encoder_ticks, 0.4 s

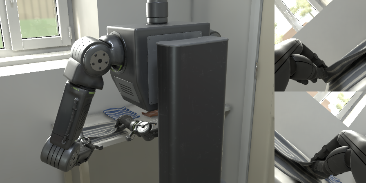R joints 12 24 -54 78 -93 -40 126, 534 -95 834, 78 14 -61, 61 11 79, 0, tips 13 34 105, 20 41 105, 4 41 106, -11 39 102, -23 40 92. L joints 6 23 -45 79 -99 -36 127, 532 120 835, 78 -11 -62, -61 9 -79, 0, tips 12 -36 105, 18 -44 106, 2 -39 106, -11 -38 102, -24 -40 92. Torso joints 825. Base. Camera -681 532 1420, 82 -50 -29, -53 -85 -3
2181,2321,1429,2935,985,1598,3483,0,13,34,105,20,41,105,4,41,106,-11,39,102,-23,40,92,2121,2311,1533,2952,923,1644,3493,0,12,-36,105,18,-44,106,2,-39,106,-11,-38,102,-24,-40,92,825,0,0,2048

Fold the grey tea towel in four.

2164,2326,1413,2930,954,1568,3513,0,15,58,94,16,28,99,4,33,102,-11,38,102,-23,40,92,2104,2319,1510,2946,888,1604,3534,0,15,-62,94,16,-28,99,4,-32,102,-11,-38,102,-23,-40,92,825,0,0,2048
